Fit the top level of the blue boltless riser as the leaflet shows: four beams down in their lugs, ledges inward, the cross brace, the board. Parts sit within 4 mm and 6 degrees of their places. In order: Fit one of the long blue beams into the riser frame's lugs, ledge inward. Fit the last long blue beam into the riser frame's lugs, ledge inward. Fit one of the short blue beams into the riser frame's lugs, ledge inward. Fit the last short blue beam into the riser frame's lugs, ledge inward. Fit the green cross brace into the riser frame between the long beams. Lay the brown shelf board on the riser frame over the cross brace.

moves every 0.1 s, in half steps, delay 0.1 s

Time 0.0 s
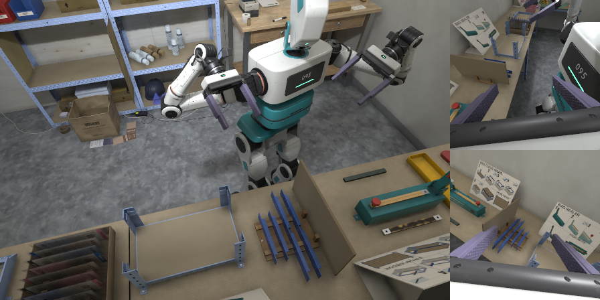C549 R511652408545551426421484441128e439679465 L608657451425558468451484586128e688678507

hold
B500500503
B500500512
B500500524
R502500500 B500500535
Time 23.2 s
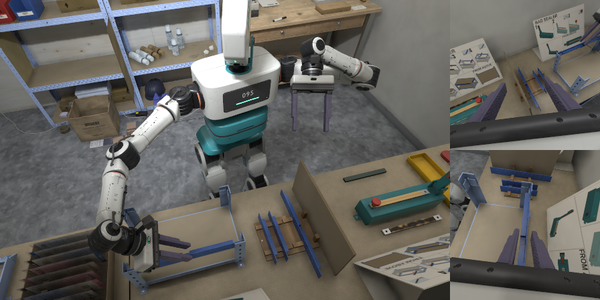C549 R466704323563576511518499402028e412667388 L564659399495565424400500506078e631653466

R546412515501554492500 L452594467500474500460e456484441
R554416516499560492500 L460600466500474500500e454486443
R552428516497564490500 L470606467500476500500e454508443
R545442513498566488500 L482610471498482500500e461538452
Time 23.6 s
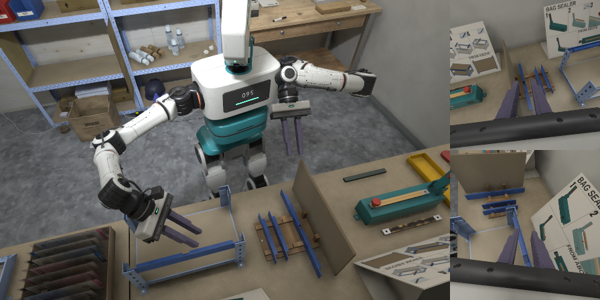C549 R476686326566573483477498403028e399664397 L554680392511565425401501486027e621650453

R537452509496566487500 L491616477498486500500e475556466
R537458509496562489500 L501618482500490500500
R535462511495556491500 L508618485500494500500
R533464511495546491500 L514612490
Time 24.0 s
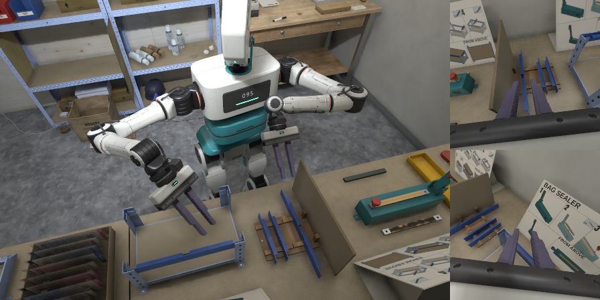C549 R484676328555567450434498425028e393662404 L552706387518564426403501477027e615661445

R529466512497532493500 L519604493
R519478509499516496500 L519586497e517540521
R508492503500506498500 L514562498
R500500500 L506536499
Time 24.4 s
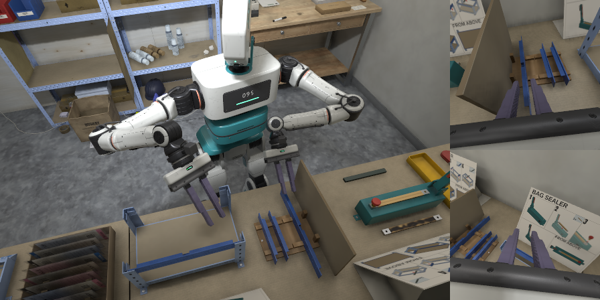C549 R490670330546564438420499440028e397660400 L556727386519564426403501476027e617674447

hold
hold
hold
hold
L503520496
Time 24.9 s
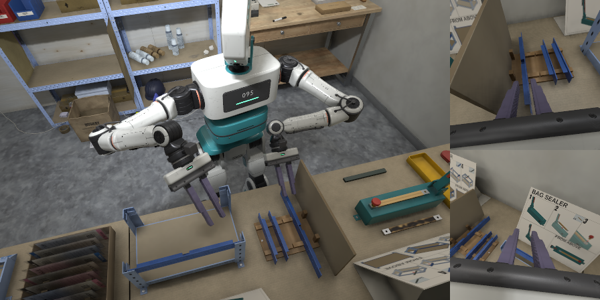C549 R489670330546564438420500440028e397659400 L556730385519564426403501476027e617676448

L505540493500500502500
L503548490
L503548490
L501546490500502500500e494508497
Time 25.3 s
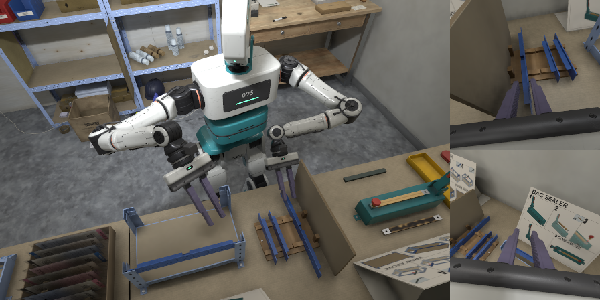C549 R489670330546564438420500440028e397659400 L557737384518564426403500476027e617680449

L501538492e494488489
L501520496e495488491
L500506498e499492496
hold
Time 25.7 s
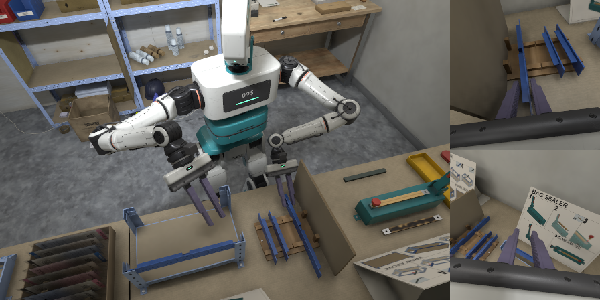C549 R489670330546564438420500440028e397659400 L558745382518564425403500477027e616680448

L500500500500500500473
hold
hold
hold
hold
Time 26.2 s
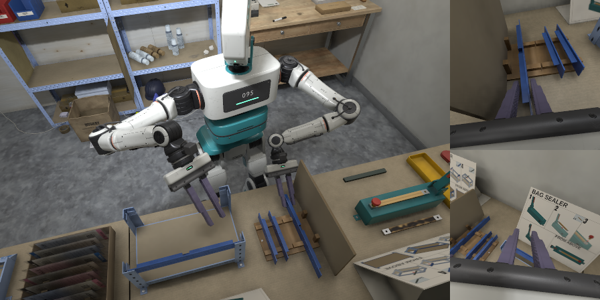C549 R489670330546564438420500440028e397659400 L558745382518564425403500477019e616679448

hold
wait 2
L500480500
L498458500
L488434498
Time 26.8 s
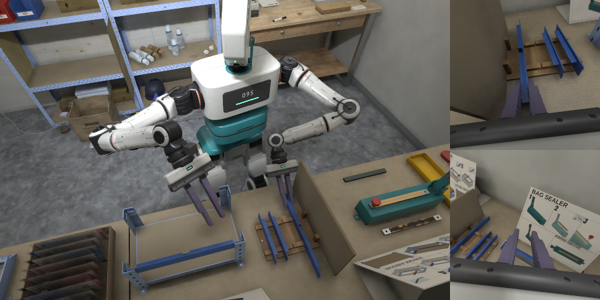C549 R489670330546564438420500440028e397659400 L557744382518565426403500477016e616679448

L474422500498502500500e490460482
L452408499496510499500e487452478
L436400495496522499500e488446482
L428402494496532501500e496444489
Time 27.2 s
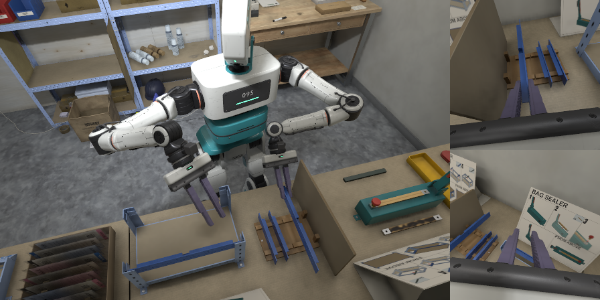C549 R489670330546564438420500440028e397659400 L551727382515565425402500480016e614670445

L423404491494540501500e498444500
L415408486492550501500e509450509
L408416483493560503500e516458518
L406432482495564503500e512468516
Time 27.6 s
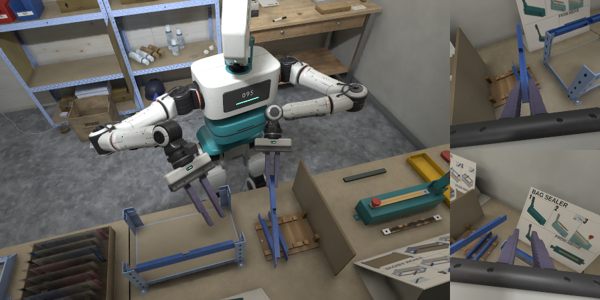C549 R489670330546564438420500440028e397659400 L534706380491563423401499511016e614658444

L406448482496566501500e503478507
L403466484498566502500e489486492
L401482486498564502500e475496478
L397500485498562502500e457506463
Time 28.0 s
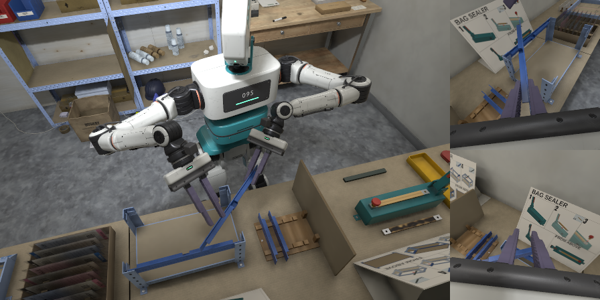C549 R489670330546564438420500440028e397659400 L512694377453563438419498559016e614651445

L397512487498560500500e440526451
L398520491498554500500e431544447
L404528494498548500500
L426530497498538498500
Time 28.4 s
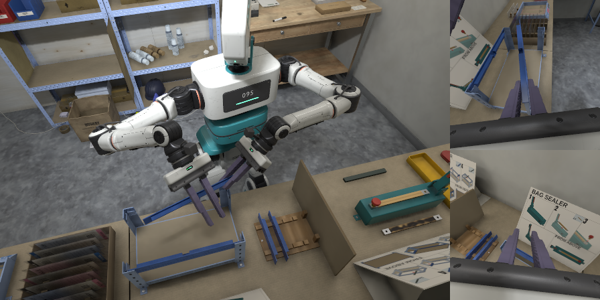C549 R489670330546564438420500440028e397659400 L490696375431564466455499589016e601656435

L451524501498528500500
L475514502498516502500
hold
hold
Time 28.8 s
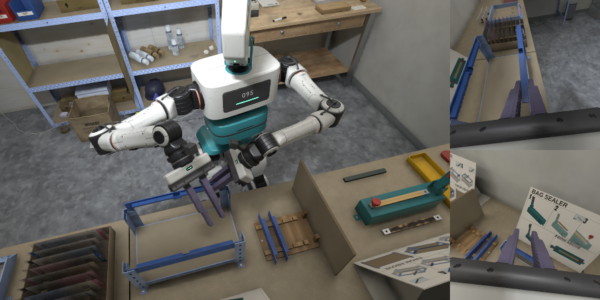C549 R489670330546564438420500440028e397659400 L478701375426565483477499597016e589664429

L500500500
L500502500
L500510500
L502518500
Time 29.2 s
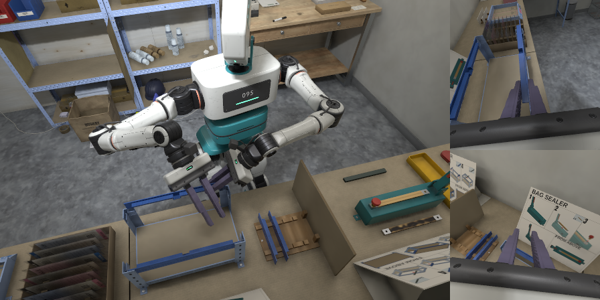C549 R489670330546564438420500440028e397659400 L478701375426565482477500597016e589664429

L502520502
L499518504
L499510508
L498504512500500502500
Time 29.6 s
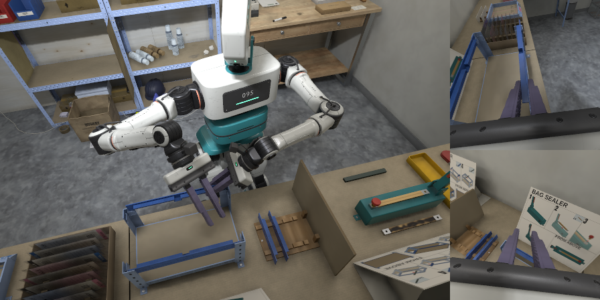C549 R489670330546564438420500440028e397659400 L478706376426564482477500597016e590667430

L499502510500500500500
L499504506501502496500
L493506505503502494500
L486504502
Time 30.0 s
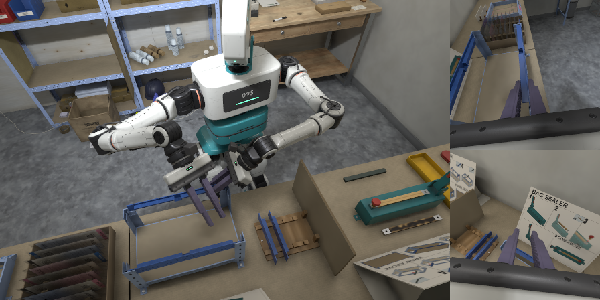C549 R489670330546564438420500440028e397659400 L478707377427565482476500597016e590666430

L486510502500502502500
L493518505499502506500
L497520504499502506500
L500520502
